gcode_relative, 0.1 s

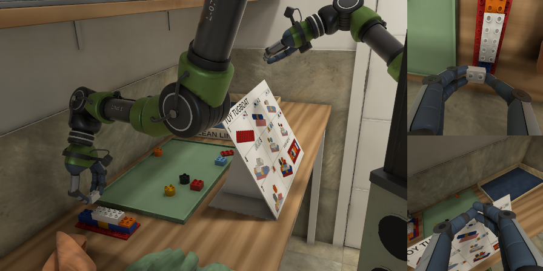R 481 -86 371, 79 26 -56, 28 -96 -6, 0, tips 0 -4 145, 12 4 146, -12 5 146. L 480 466 77, 9 -6 -99, -66 74 -11, 25, tips 0 23 144, 12 -20 146, -12 -20 146. Base. Camera -353 517 544, 84 -39 -38, -43 -90 -4

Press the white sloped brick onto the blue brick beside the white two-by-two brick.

T2 G91 G1 X-1.3 Y1.0 Z-0.2 A0.0 B0.0 C0.0 S10.3
